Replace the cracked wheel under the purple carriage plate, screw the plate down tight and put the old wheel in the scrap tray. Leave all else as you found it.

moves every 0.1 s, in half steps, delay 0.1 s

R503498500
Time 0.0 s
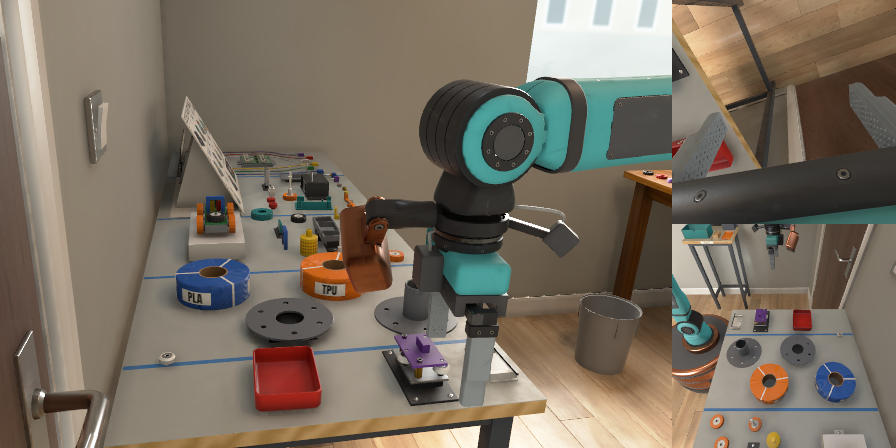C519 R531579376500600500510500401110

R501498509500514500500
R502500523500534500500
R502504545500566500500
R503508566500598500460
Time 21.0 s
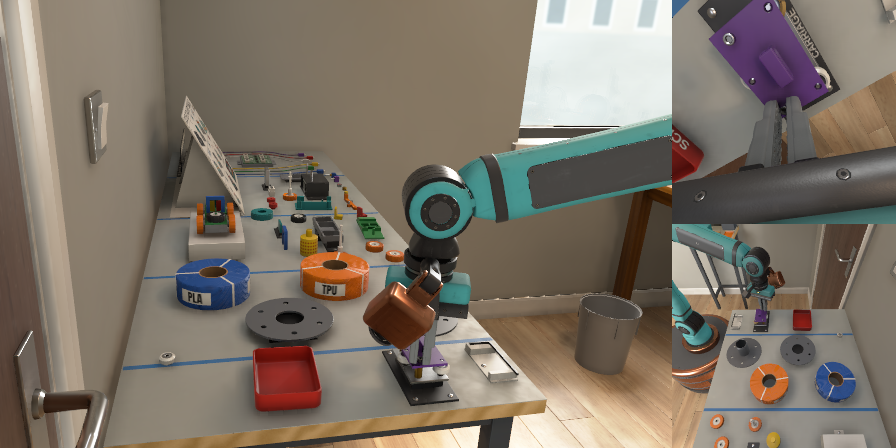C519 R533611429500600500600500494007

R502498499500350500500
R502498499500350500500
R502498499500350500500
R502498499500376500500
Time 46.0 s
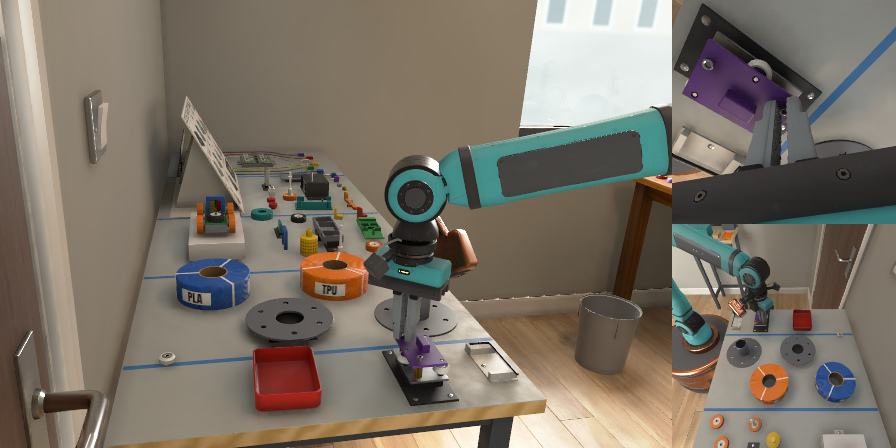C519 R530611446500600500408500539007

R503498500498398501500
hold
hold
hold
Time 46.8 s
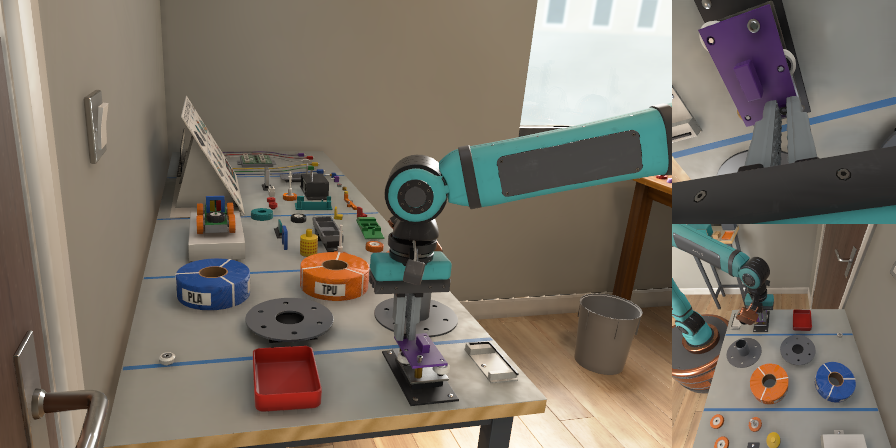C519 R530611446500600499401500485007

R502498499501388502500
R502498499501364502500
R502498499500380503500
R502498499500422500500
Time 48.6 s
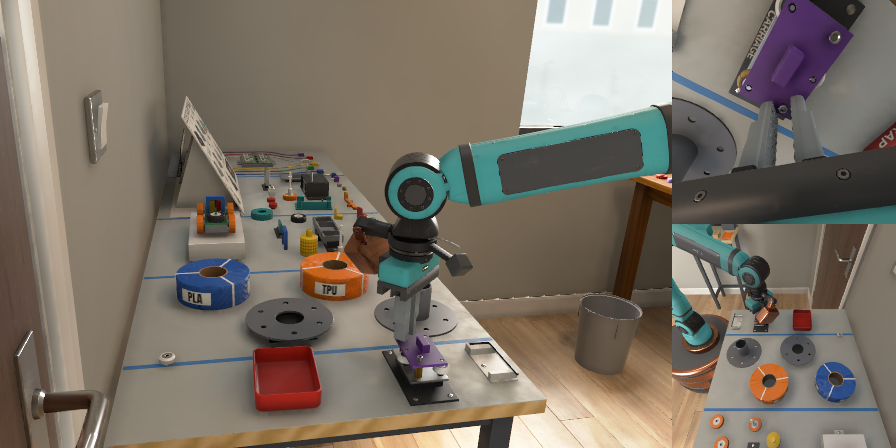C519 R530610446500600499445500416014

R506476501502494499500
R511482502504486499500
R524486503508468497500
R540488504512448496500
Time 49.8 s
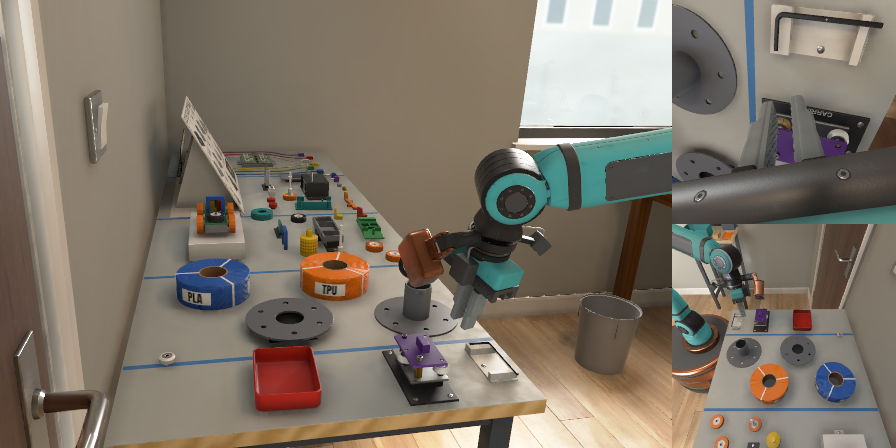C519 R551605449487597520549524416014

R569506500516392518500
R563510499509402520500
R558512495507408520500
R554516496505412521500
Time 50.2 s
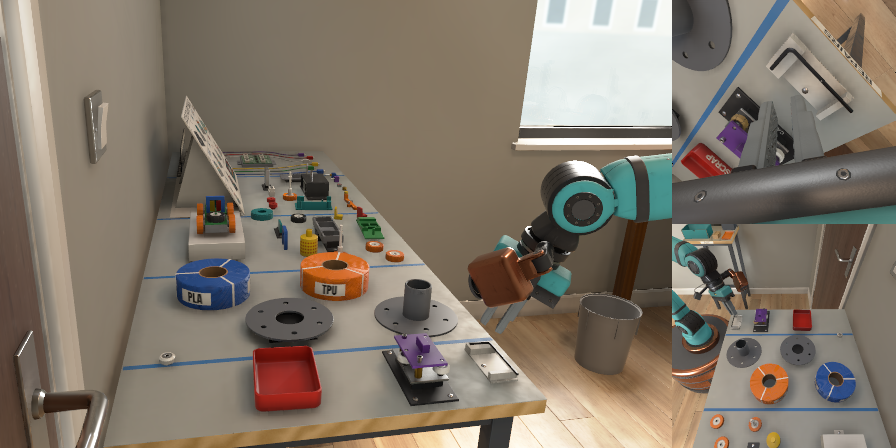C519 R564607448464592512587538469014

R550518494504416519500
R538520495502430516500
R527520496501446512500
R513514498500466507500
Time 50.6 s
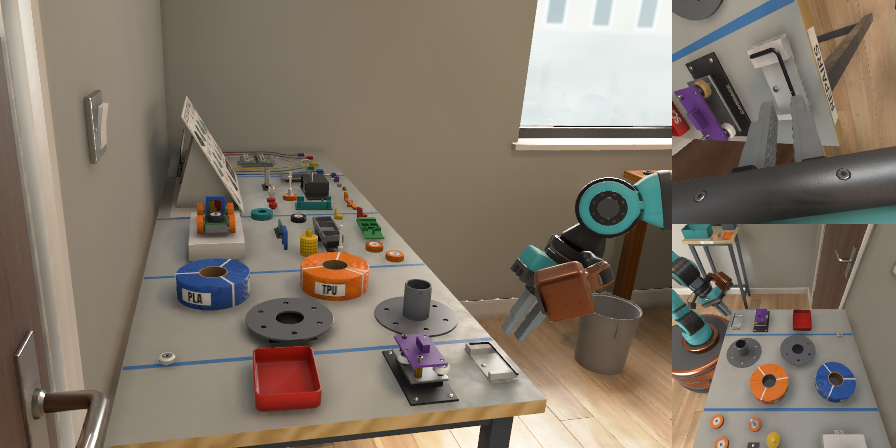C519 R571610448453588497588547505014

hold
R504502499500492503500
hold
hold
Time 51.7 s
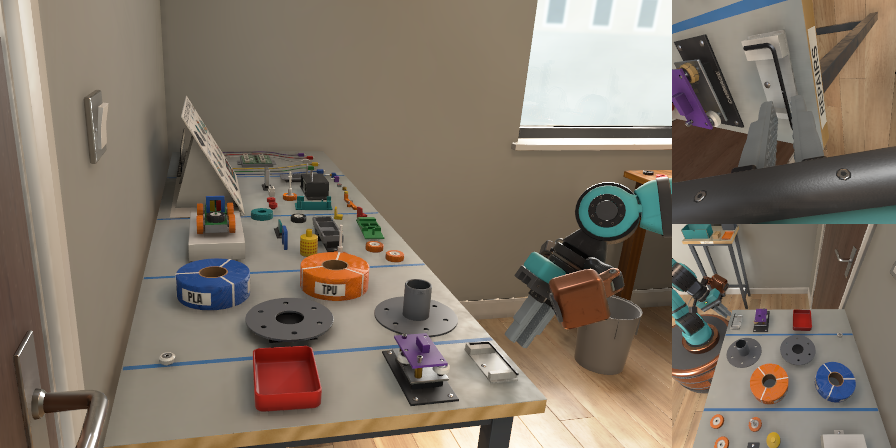C519 R572613447451586489584550519014

R481534491
R485530493500502500500
R489522495
R493514497
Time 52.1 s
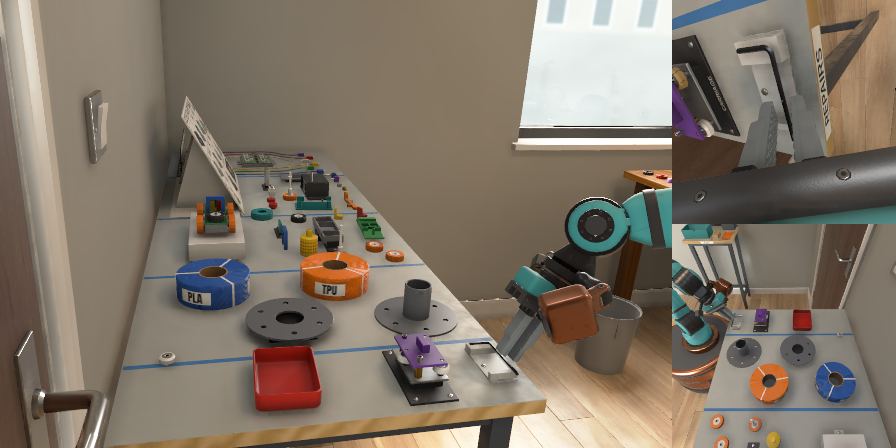C519 R569618445451587489585550518014

hold
R498502501
hold
R500500500500500500486
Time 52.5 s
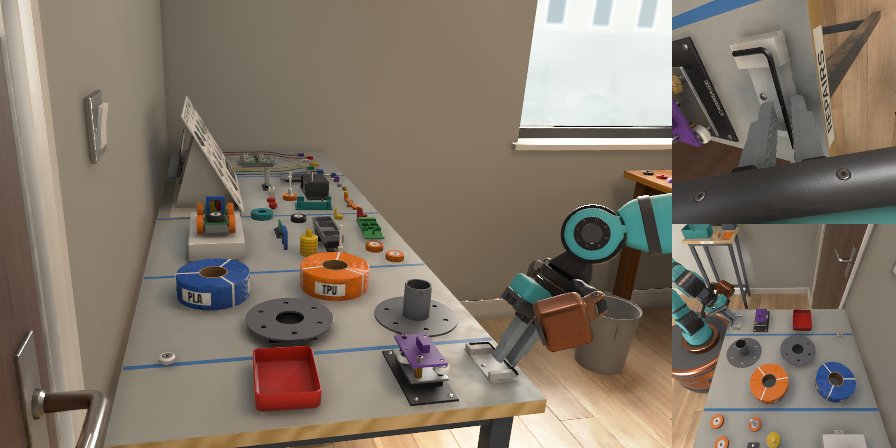C519 R568620445451587490585550518014

hold
hold
R503498500
hold
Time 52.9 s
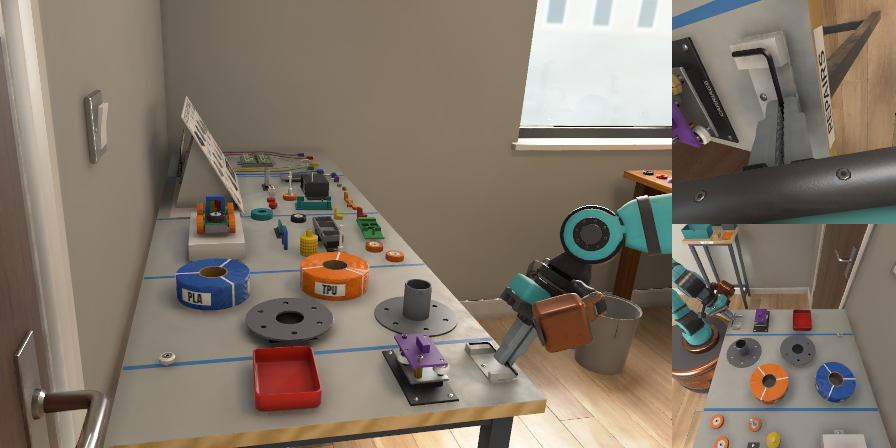C519 R568621445451587490585550518003

hold
R506490501
R506480501500506497500
R498468494501522487500
R487458489503540476500
R474450484502556464500
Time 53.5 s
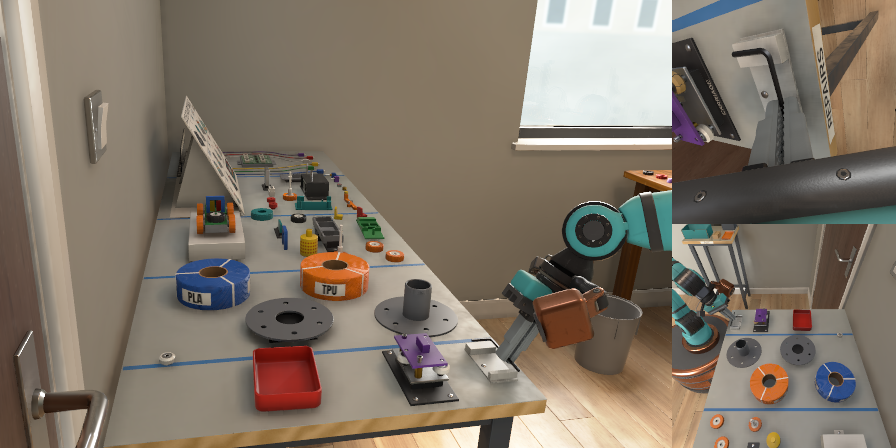C519 R568618445453588491586548515003

R460446482498568460500
R449444480495576455500
R434444480488586449500
R421444482482594447500
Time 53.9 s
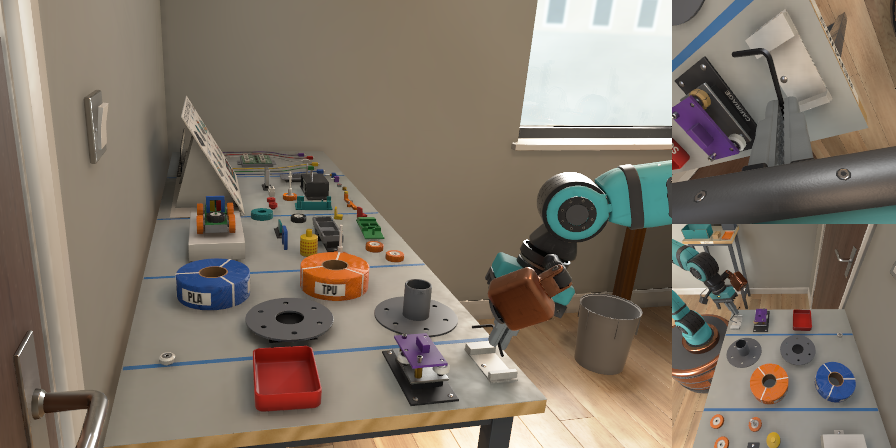C519 R564611443469595503594531489003

R410448488473600448500
R404452492464602449500
R402458501456602455500
R403464508451602462500
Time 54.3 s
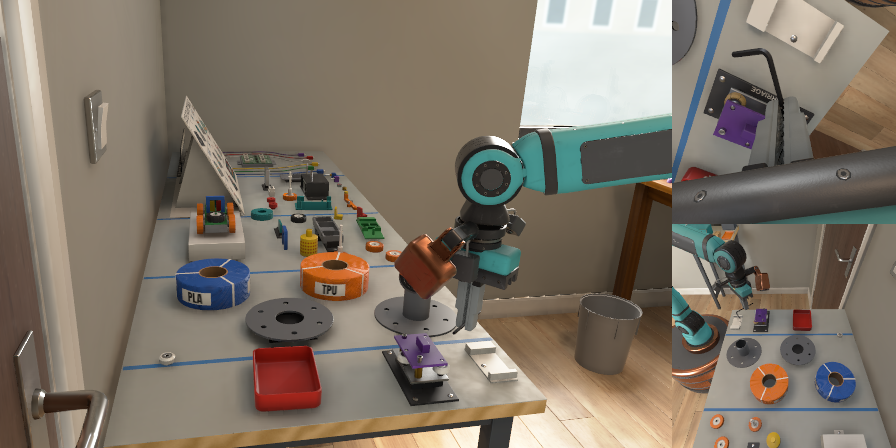C519 R549602440502600497575497434003

R407472517446602469500
R413478523442600477500
R424484527444594486500
R435488529447586494500
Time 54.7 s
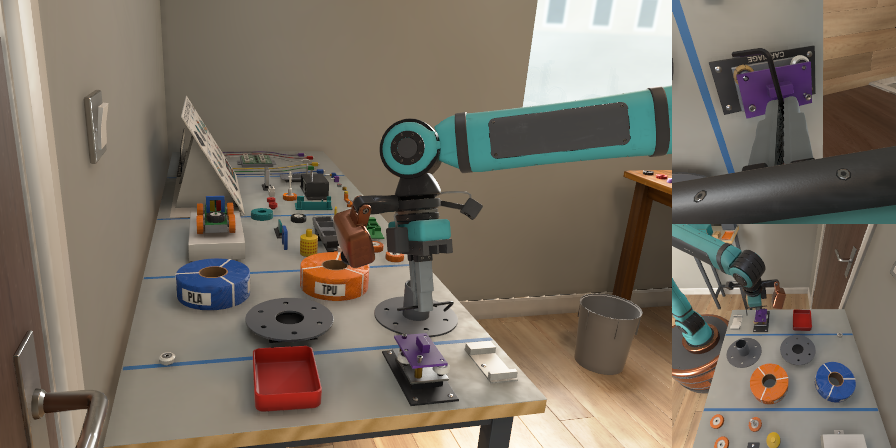C519 R535597441511595469532468411003

R446492528452580502500
R455496527456576507500
R465502527457574511500
R471508528459574515500
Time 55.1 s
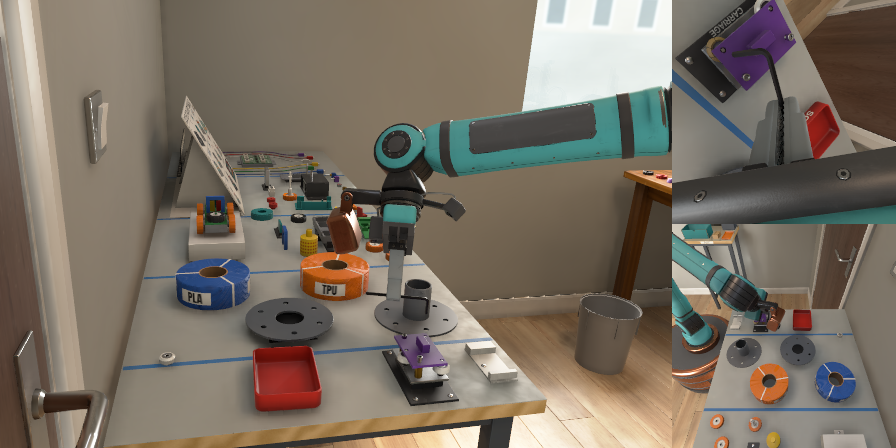C519 R524596446492581442488441420003

R482514530461574521500
R491518529465574523500
R500520527470564524500
R506520523477552519500
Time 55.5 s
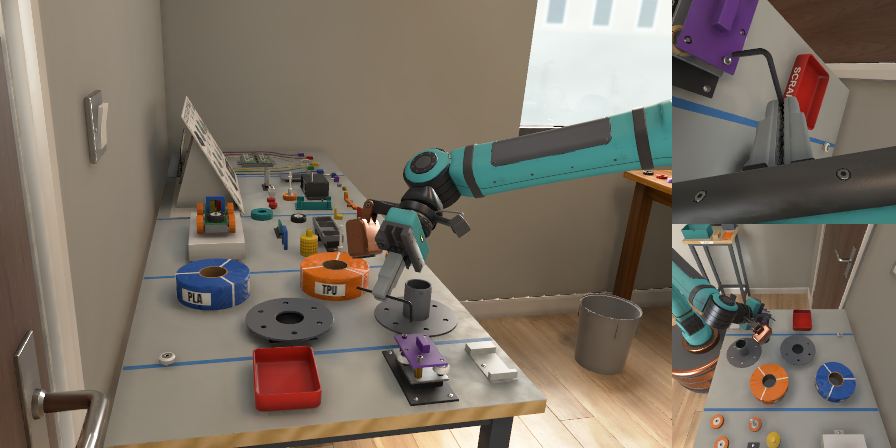C519 R519598452455561435465421450003

R508516514486534512500
hold
hold
R502498499501502502500
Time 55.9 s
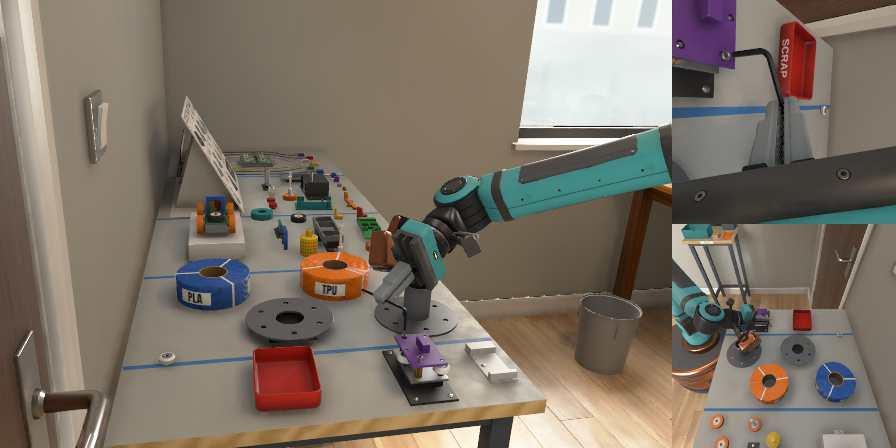C519 R520601455437551441462414467003

hold
hold
R503500498
R502502496
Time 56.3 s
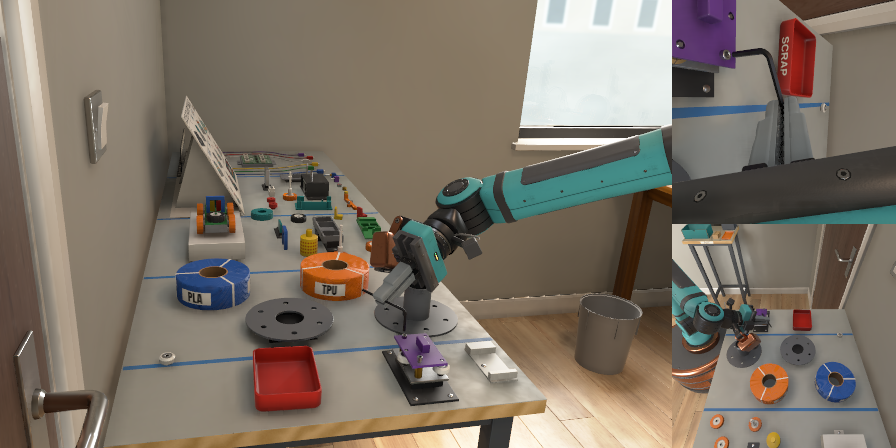C519 R520601455435550443462414467003

R502506496
R502508496
R502508499
R502506499501498502500
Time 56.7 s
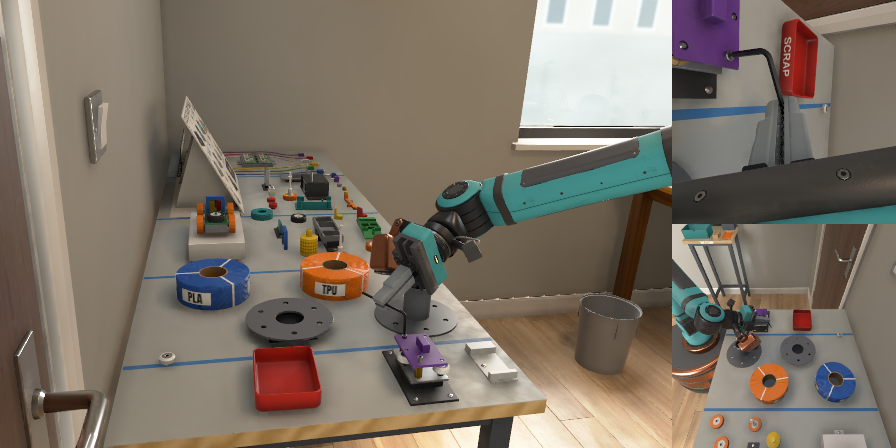C519 R520602454435550443462414467003

R502504499500496500500
R500502497500494500500
R499502496500490500500
R498502494501488502500
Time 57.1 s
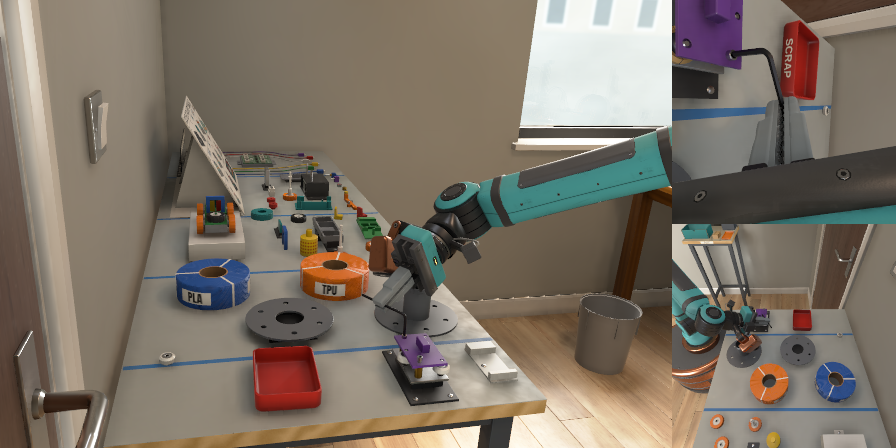C519 R520603454437550441463413467003

R498502494503488500500
R498502494503490500500
hold
hold
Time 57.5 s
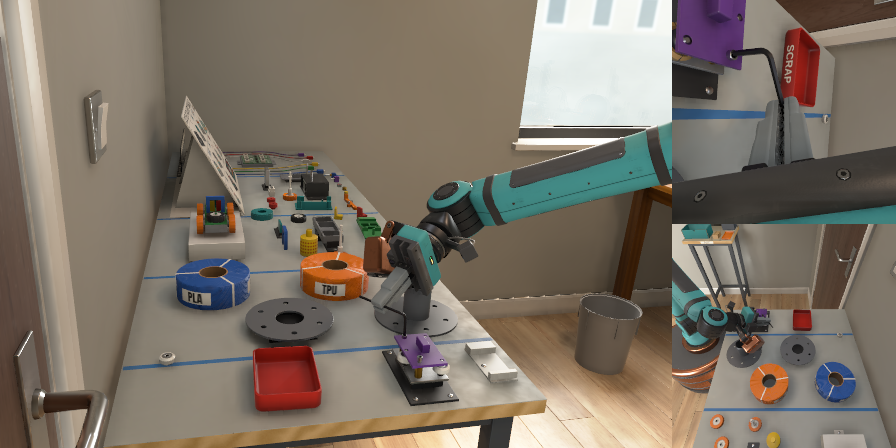C519 R519603454440550437465413465004

hold
R503498498
R503494498
R506492501504508502500
R508490504505516504500
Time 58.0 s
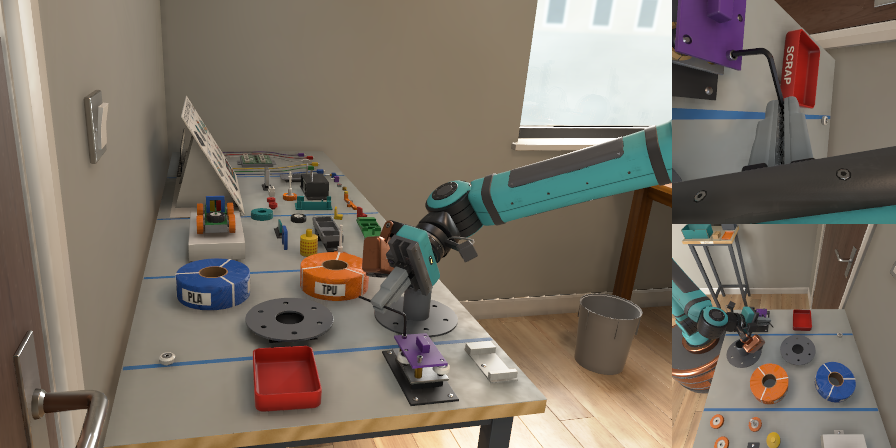C519 R519603454441550437465413464003

R508494504505518504500
R505498504
R501504502
R500504500
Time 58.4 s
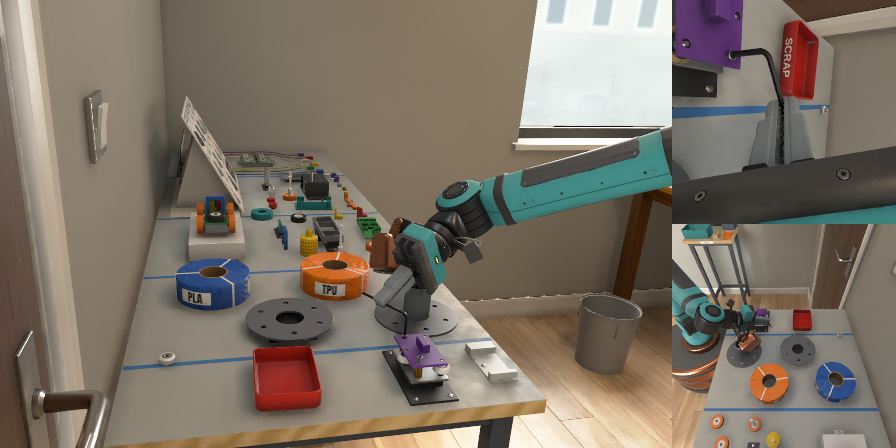C519 R520602454435550443464414465003

R502502499500498500500
R500502497500494500500
R499502496500490500500
R498500494500488500500
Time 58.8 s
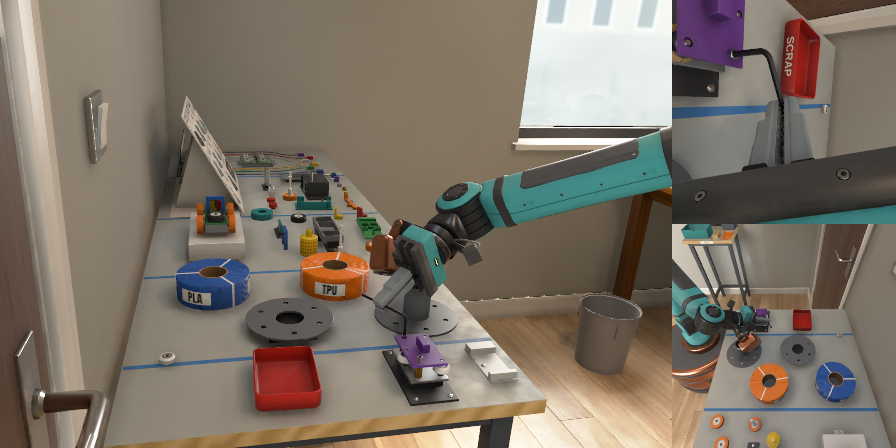C519 R520603454435550443464414465003

R498500494500488500500
R499498496501490502500
hold
hold
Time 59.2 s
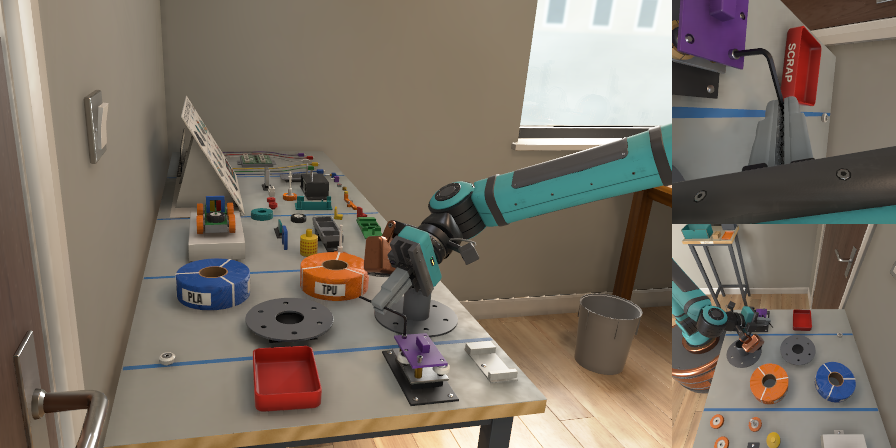C519 R519604454440550438466414463003

hold
R499498496500490500500
R497498492500480500500
R494500485500466500500
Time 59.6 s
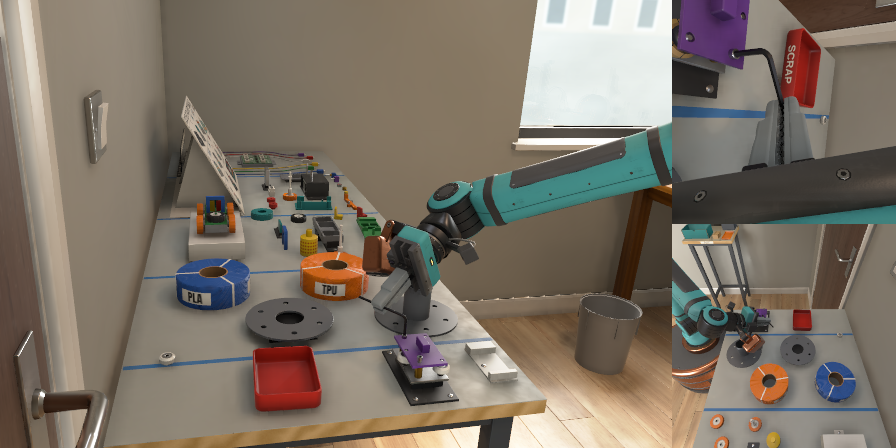C519 R519603454440550438467414462003

R492500481500456500500
R493498476501450502500
R493500476501446502500
R494498475501446502500
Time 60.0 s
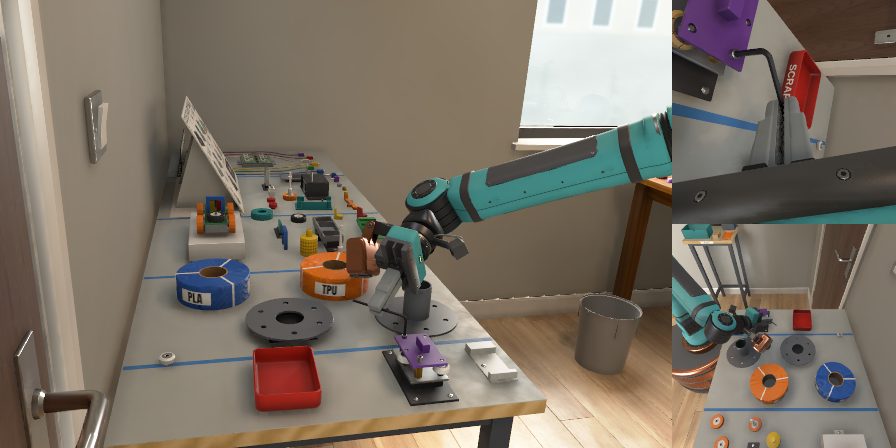C519 R518603451456551426475414456003

R496500473501444502500
R497498472500444503500
R500500473500444503500
R503498473500446503500
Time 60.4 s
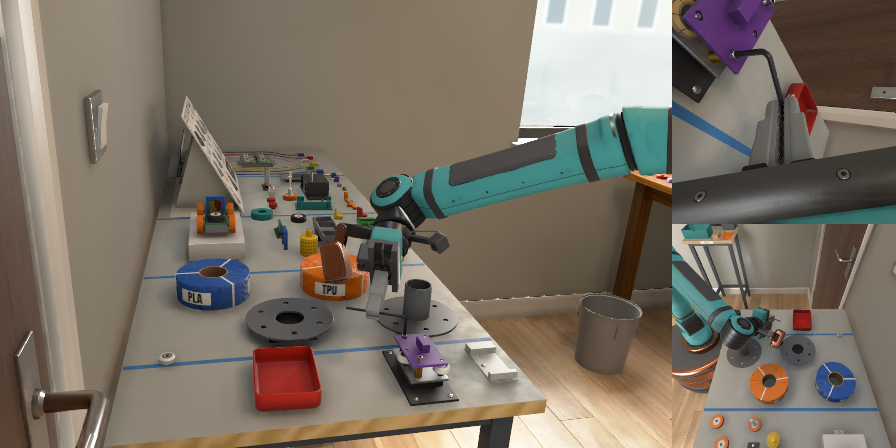C519 R517603447481551416490414450003

R503498473500446503500
R506498474498446501500
R507500473498446501500
R507500478498454501500
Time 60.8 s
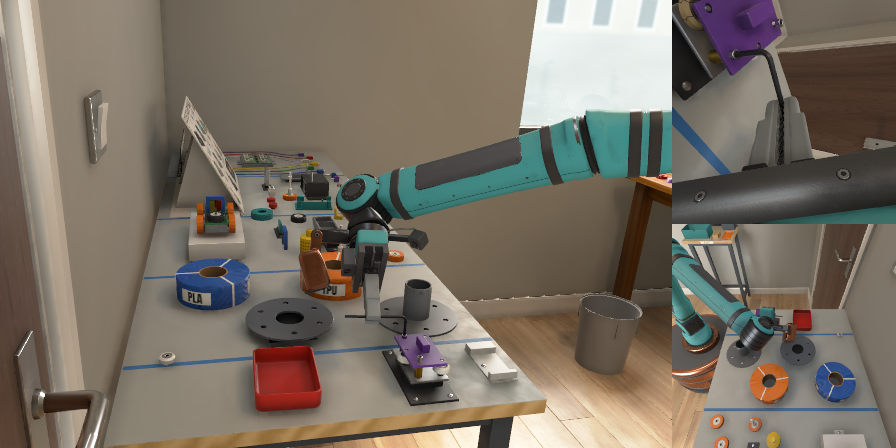C519 R517603444503551414504414449003

R507498483500462503500
R505498489
R504498492501488502500
hold
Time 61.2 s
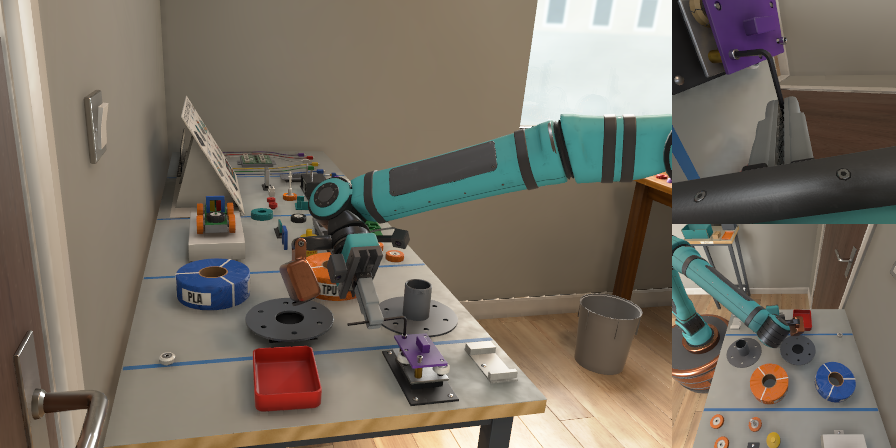C519 R518604441525550417516414452003

hold
hold
R500498500498506501500
R500498503498510501500
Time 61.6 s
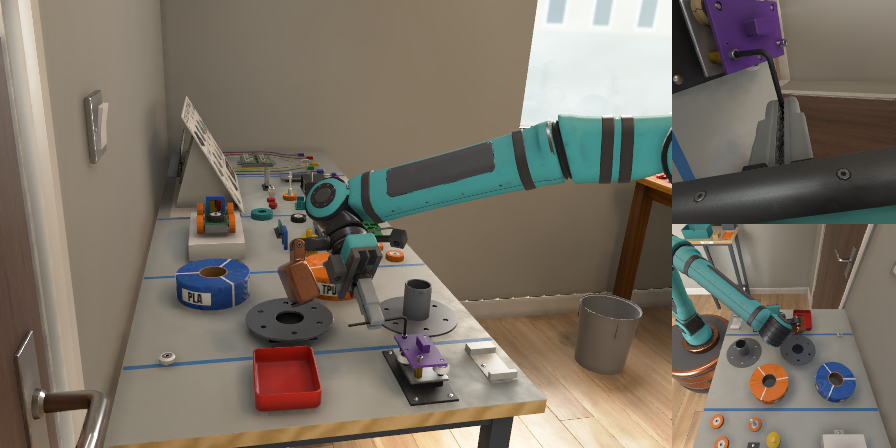C519 R518604440528551418518414452003

R498498504498514501500
R498498504501514502500
R500490503
R500484500
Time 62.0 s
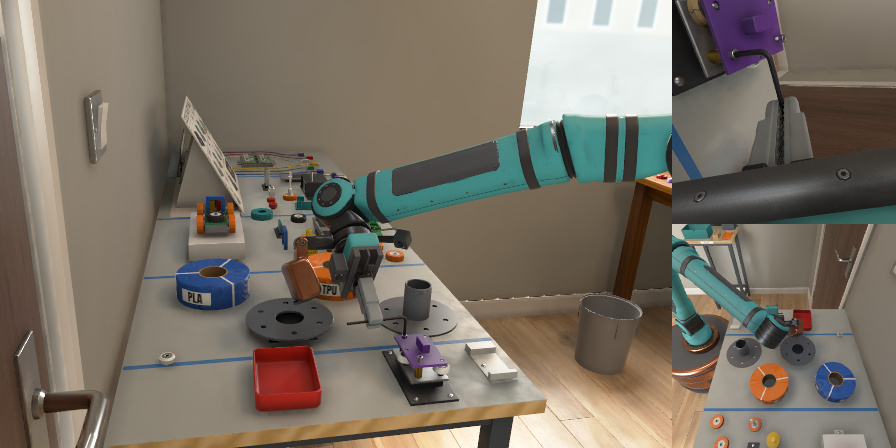C519 R518604441522550416514413452003

R504480495511498505500
R507482490525492507500
R516484484542486514500
R522484479557478521500
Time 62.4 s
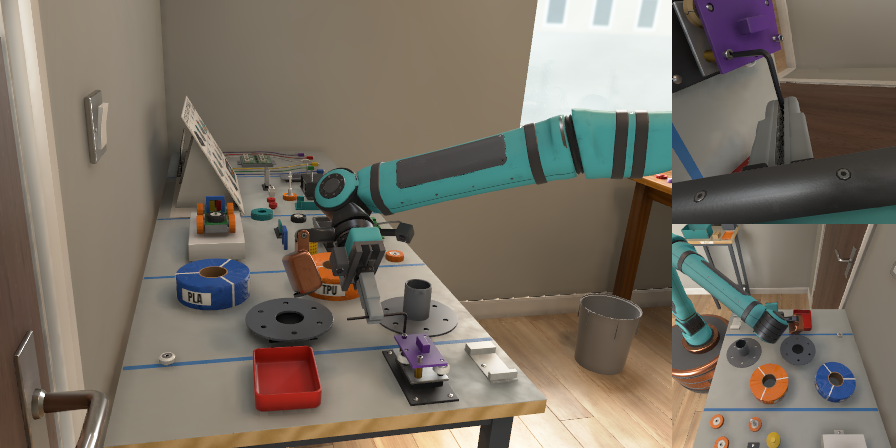C519 R518601440522557421517418446003

R529484479565474525500
R538486481567468528500
R547490484565464532500
R558492488562456535500
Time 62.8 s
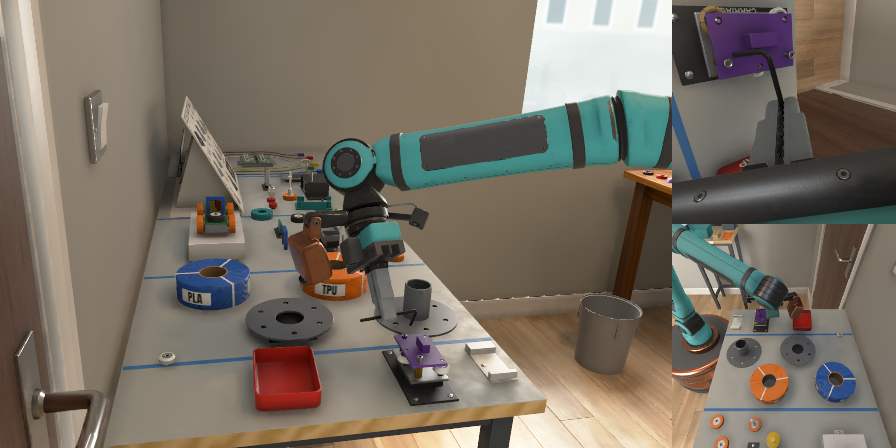C519 R523600437522583448536444425003

R577494494558446540500
R593498500553434541500
R613504508546422544500
R624510515536414543500
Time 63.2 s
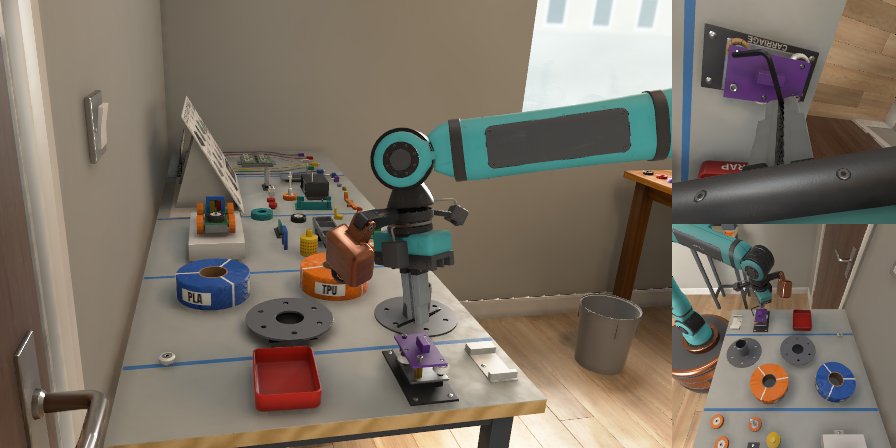C519 R535600436513598483568479429003

R628520522529410544500
R626530528524410547500
R616542533518414553500
R603552535512418558500
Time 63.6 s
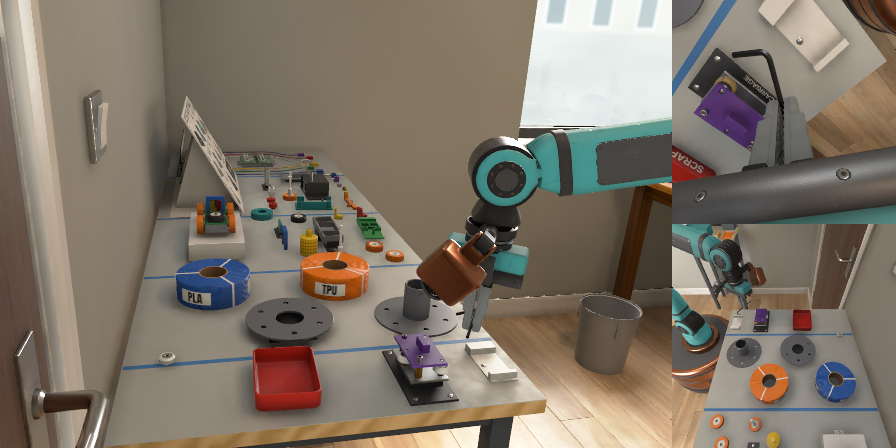C519 R555603439490600501595510470003

R581558531506428557500
R560560526501436556500
R536558519499452547500
R514554512499468533500
